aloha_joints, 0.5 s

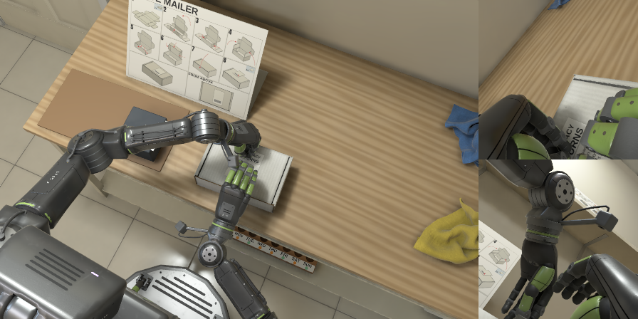R joints 18 31 -63 115 106 59 -86, 486 -66 931, 92 11 -38, 38 4 93, 50, tips 16 14 123, 21 79 125, 4 79 125, -13 80 122, -28 82 109. L joints 64 11 -64 78 50 -69 28, 559 -51 891, -10 -7 -99, -84 53 5, 0, tips 15 -41 124, 21 -51 125, 4 -48 124, -12 -50 121, -28 -53 109. Torso joints 409. Base. Camera 126 -263 2058, 32 18 -93, 48 -88 0
[1.112, 0.200, -1.115, 1.361, 0.879, -1.203, 0.488, 0.00, 0.015, -0.041, 0.124, 0.021, -0.051, 0.125, 0.004, -0.048, 0.124, -0.012, -0.050, 0.121, -0.028, -0.053, 0.109, 0.318, 0.547, -1.091, 2.010, 1.848, 1.024, -1.502, 0.52, 0.016, 0.014, 0.123, 0.021, 0.079, 0.125, 0.004, 0.079, 0.125, -0.013, 0.080, 0.122, -0.028, 0.082, 0.109, 0.409, 0.000, 0.000, 0.000]

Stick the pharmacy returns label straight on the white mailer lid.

[1.108, 0.201, -1.115, 1.357, 0.880, -1.201, 0.484, 0.00, 0.018, -0.065, 0.113, 0.020, -0.037, 0.119, 0.004, -0.044, 0.122, -0.012, -0.051, 0.122, -0.028, -0.052, 0.109, 0.199, 0.692, -1.091, 2.212, 1.806, 1.079, -1.521, 0.49, 0.015, 0.017, 0.124, 0.021, 0.079, 0.125, 0.004, 0.079, 0.125, -0.013, 0.080, 0.122, -0.027, 0.082, 0.109, 0.409, 0.000, 0.000, 0.000]
